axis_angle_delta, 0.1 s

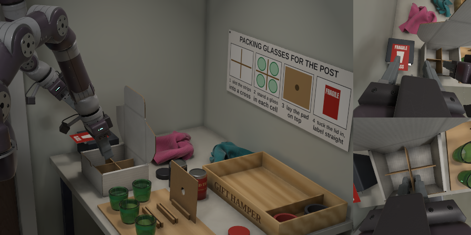R 463 107 102, 31 -1 -95, -3 -100 0, 18. L 438 275 205, 65 -7 -75, -9 -100 1, 57. Base. Camera -139 -1389 838, 46 81 -36, 87 -49 1

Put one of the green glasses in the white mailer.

right position: 0.6 -4.5 1.7; rotation: -0.08 -0.07 -0.99 4.6; gripper: 2.0
left position: 0.0 0.0 0.0; rotation: 0.89 0.40 0.24 0.1
base: 0.0 0.0 0.0
